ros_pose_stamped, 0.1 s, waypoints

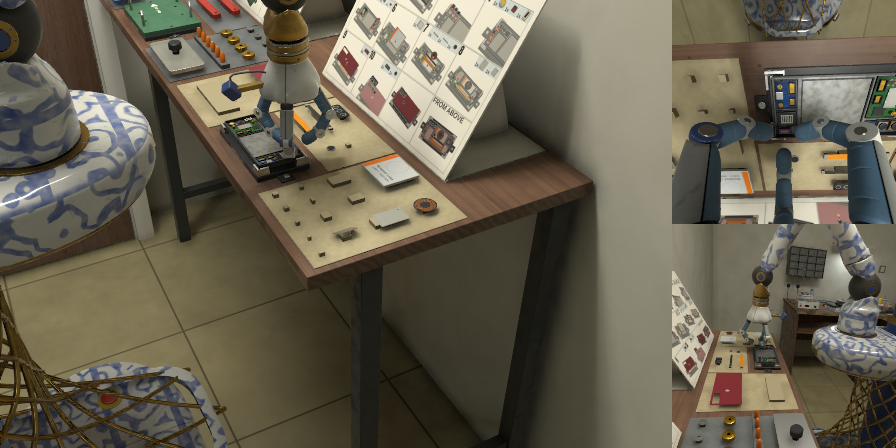R 426 -49 835, 0 -1 -100, 53 85 0, 27, tips 0 -21 133, 18 11 132, -19 11 132. Base. Camera 36 -980 1436, 36 72 -60, 89 -45 -2
pose: {position: {x: 0.4263, y: -0.0489, z: 0.8354}, orientation: {x: 0.277, y: 0.961, z: -0.003, w: 0.002}}
gripper: {position: 0.0269}
thumb: {thumb_x: 0.0000, thumb_y: -0.0215, thumb_z: 0.1325}
index: {index_x: 0.0185, index_y: 0.0107, index_z: 0.1323}
middle: {middle_x: -0.0186, middle_y: 0.0107, middle_z: 0.1322}
base: {forward: 0.0000, left: 0.0000, turn_left: 0.000}

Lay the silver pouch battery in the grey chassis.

pose: {position: {x: 0.4442, y: -0.0642, z: 0.8433}, orientation: {x: 0.323, y: 0.946, z: -0.003, w: 0.002}}
gripper: {position: 0.0446}
thumb: {thumb_x: 0.0000, thumb_y: -0.0318, thumb_z: 0.1340}
index: {index_x: 0.0282, index_y: 0.0163, index_z: 0.1343}
middle: {middle_x: -0.0283, middle_y: 0.0162, middle_z: 0.1342}
base: {forward: 0.0006, left: -0.0006, turn_left: -0.001}
